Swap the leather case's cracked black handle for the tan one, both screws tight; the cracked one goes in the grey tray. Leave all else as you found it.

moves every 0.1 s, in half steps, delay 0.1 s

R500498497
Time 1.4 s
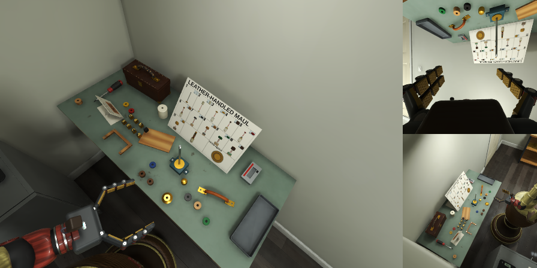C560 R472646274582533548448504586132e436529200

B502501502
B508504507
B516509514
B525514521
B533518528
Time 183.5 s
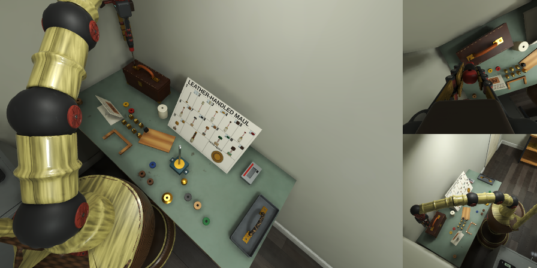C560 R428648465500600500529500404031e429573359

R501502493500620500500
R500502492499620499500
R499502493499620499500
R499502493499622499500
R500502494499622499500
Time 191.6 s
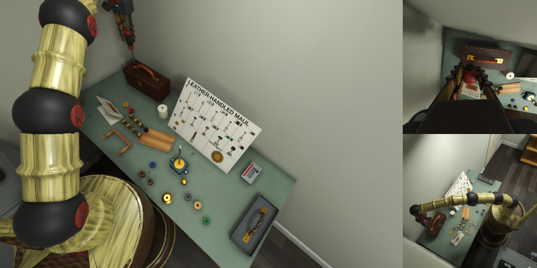C560 R427647466500600500598500478031e429570359

R499494496501380501500
R499494496500382500500
R500498494500382500500e499532516
R500498494501382499500
R500496494503382500500
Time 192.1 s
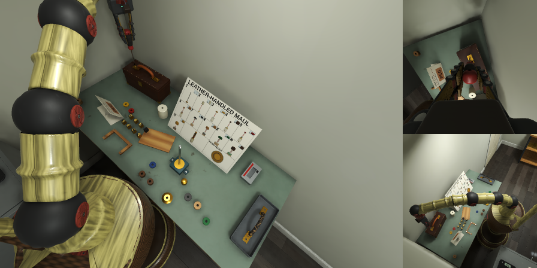C560 R427647466500600500568500573031e429571360

R499492493501382501500
R500494492500382500500
R501498493500382500500
R503498494503380500500
R501496493501388501500
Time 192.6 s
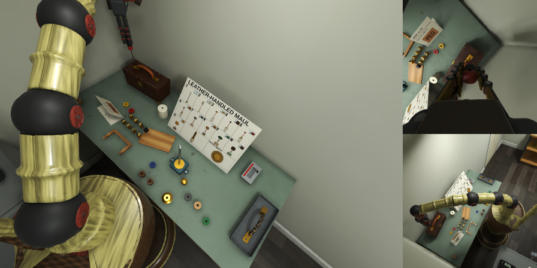C560 R426647465500600500472500596031e428570359

R501494493501428501500
R503496494500470500500
hold
R501496496
hold
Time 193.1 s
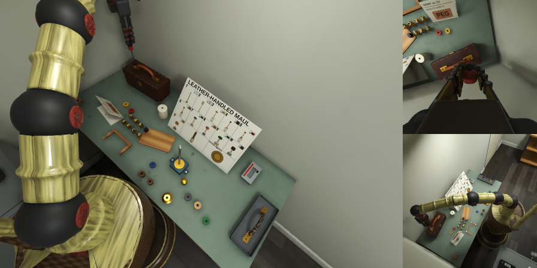C560 R426647465500600500442500582031e429570359

hold
hold
R503504494
R501510496500508500500
R501512496500546500500
R501506499500590500500
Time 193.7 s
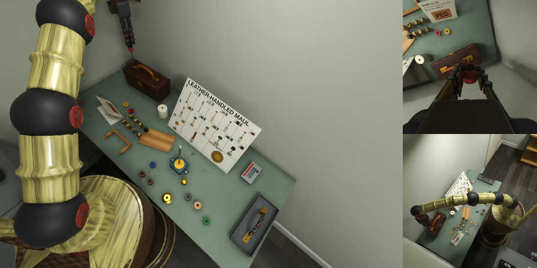C560 R426648465500600500452500588031e428570359

R503502497500614500500
R503500497500620500500
R503500497500620500500
R504500499497620500500
R504500499497620500500
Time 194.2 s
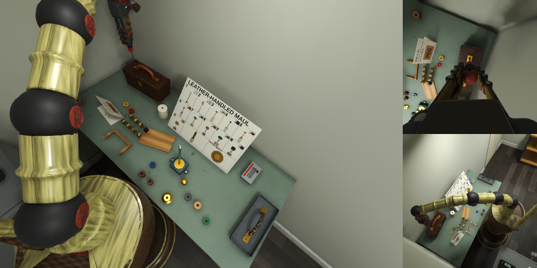C560 R426649466500600500550500586031e429571359

R504500496499622501500
R503500494500622500500
R504500493500620500500
R504500496499620499500
R504500496499620501500
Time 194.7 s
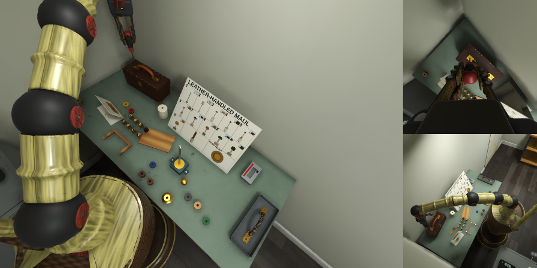C560 R427649466500600500600500499031e429571359

R503500494499620501500
R504500493500620500500
R503500491500622500500
R501500493500622500500
R501500493500620500500
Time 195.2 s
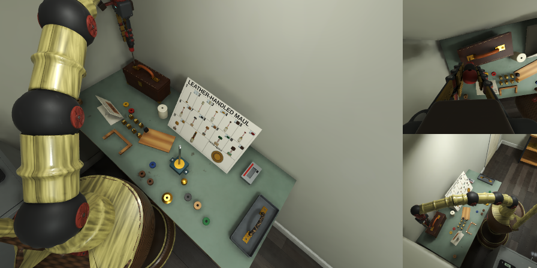C560 R428649465500600500548500412031e429570359

R501500493499620501500
R501500493499620501500
R501500493500620500500
R499500493500620500500
R499500493500622500500
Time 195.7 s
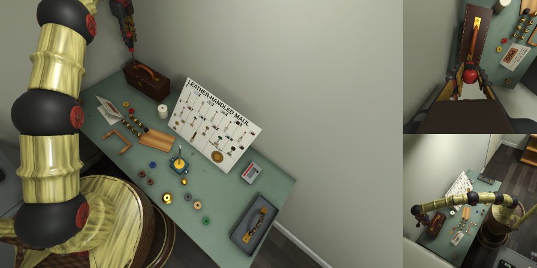C560 R428649465500600500448500415031e429569359

R499500496500622500500
R499500496500612500500
R500492497
R501484496500506500500
R504480496500446500500
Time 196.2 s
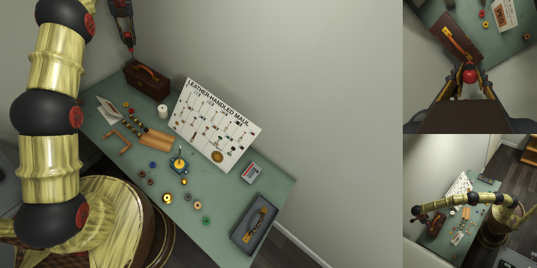C560 R427648465500600500406500467031e429569359

R504484496501406501500
R504490496501384501500
R503494497500382500500
R503496497501382499500
R501498499500382500500
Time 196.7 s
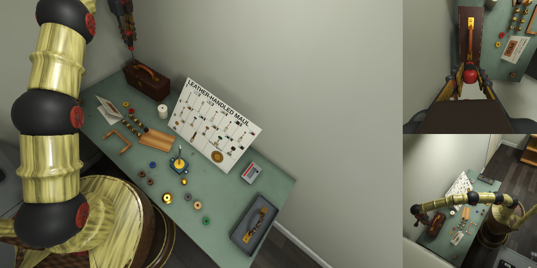C560 R428647465500600500470500405031e429569359

R501496499501382501500
R501496499501382501500
R503494497501382501500
R501494496501382499500
R500496497501382499500
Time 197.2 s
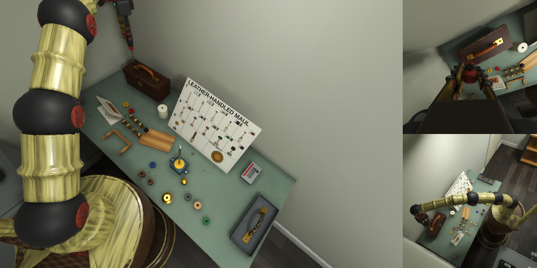C560 R428647466500600500567500426031e429570359

R499496499500382500500
R500496497500382500500
R500496497501380501500
R500496494501380501500
R500496494501382501500
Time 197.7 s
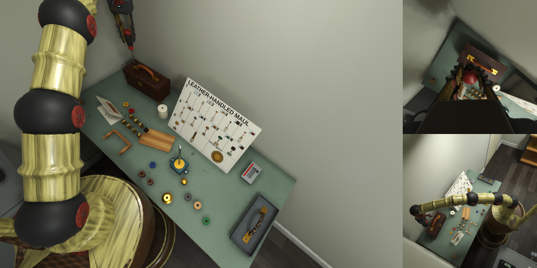C560 R427647466500600500598500520031e429571360

R499496496501382499500
R499496496501382499500
R499496493501382499500
R500496492501382501500
R500496492501382501500
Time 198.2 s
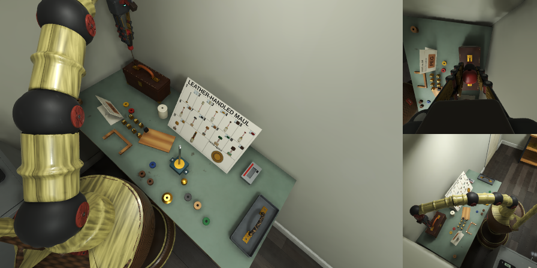C560 R426647466500600500533500594031e428570359

R501494493501382501500
R501496493500380500500
R503496494501388499500
R503496494501428499500
R503494494501470501500
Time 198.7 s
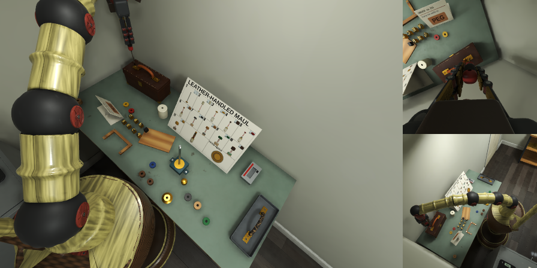C560 R426647465501600500445500583031e428569359

hold
R501496496
hold
hold
hold
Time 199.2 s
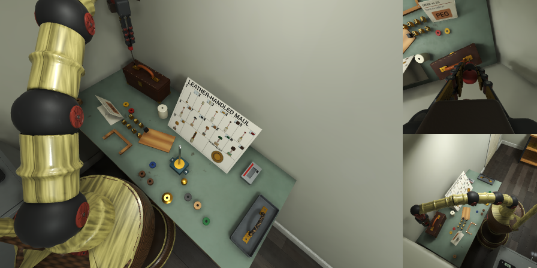C560 R426647465500600500443500582031e429569359

R503504494
R503510494500508500500
R501512496500546500500
R501506499500590500500
R501502499499614499500
